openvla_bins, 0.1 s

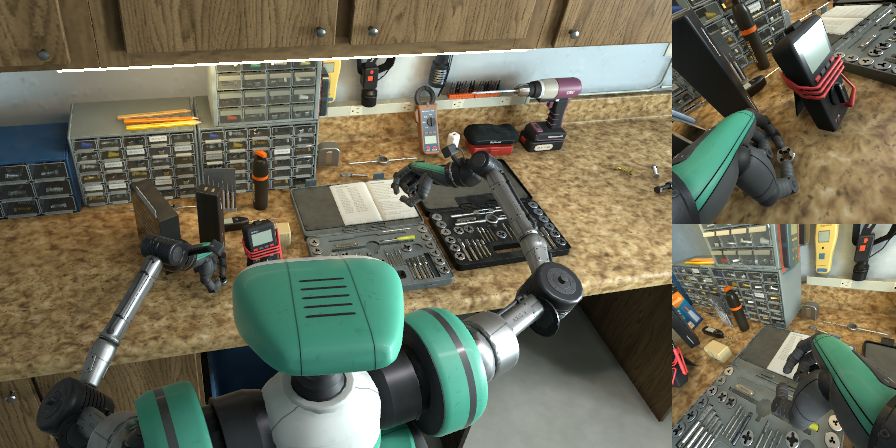R 143 -58 1488, -67 70 25, -41 -63 66, 5, tips 17 32 107, 18 62 108, 6 43 74, -10 40 66, -21 39 59. L -257 129 1430, 26 76 60, -14 64 -75, 10, tips 17 -29 107, 18 -64 108, 6 -44 67, -10 -40 60, -21 -39 54. Base. Camera 1070, 8 -75 -66

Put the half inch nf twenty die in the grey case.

128 128 128 128 128 128 15 128 128 128 128 128 128 128 128 128 128 128 128 128 128 128 135 127 115 129 123 123 0 128 128 128 128 128 128 128 128 128 128 128 128 128 128 128 128 128 128
